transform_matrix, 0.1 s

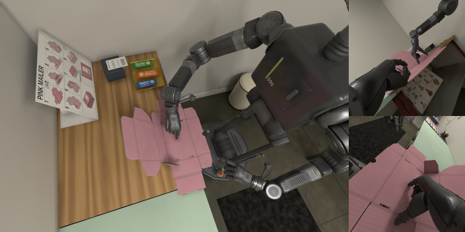R 417 -80 820, 0 -9 -100, 10 99 -9, 70, tips 15 -12 123, 15 102 125, 6 44 75, -10 40 66, -22 39 59. L 246 176 815, 55 -50 -67, -49 45 -75, 0, tips 33 -78 95, 29 -110 121, 6 -40 64, -9 -38 59, -22 -38 55. Base. Camera 561 226 1665, -17 -40 -90, -96 29 6
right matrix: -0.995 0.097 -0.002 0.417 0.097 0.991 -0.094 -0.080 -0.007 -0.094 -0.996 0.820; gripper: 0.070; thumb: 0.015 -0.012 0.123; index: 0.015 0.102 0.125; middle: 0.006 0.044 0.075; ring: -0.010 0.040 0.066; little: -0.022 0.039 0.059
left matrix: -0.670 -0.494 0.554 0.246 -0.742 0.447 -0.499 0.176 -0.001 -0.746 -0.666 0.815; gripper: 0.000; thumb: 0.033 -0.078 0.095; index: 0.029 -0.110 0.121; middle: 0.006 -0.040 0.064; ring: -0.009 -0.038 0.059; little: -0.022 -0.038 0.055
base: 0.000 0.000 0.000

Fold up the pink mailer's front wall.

right matrix: -0.995 0.100 -0.013 0.415 0.101 0.984 -0.145 -0.084 -0.002 -0.145 -0.989 0.808; gripper: 0.055; index: 0.016 0.092 0.127; little: -0.021 0.039 0.060
left matrix: -0.670 -0.494 0.554 0.247 -0.742 0.448 -0.499 0.176 -0.002 -0.746 -0.666 0.814; index: 0.029 -0.110 0.122
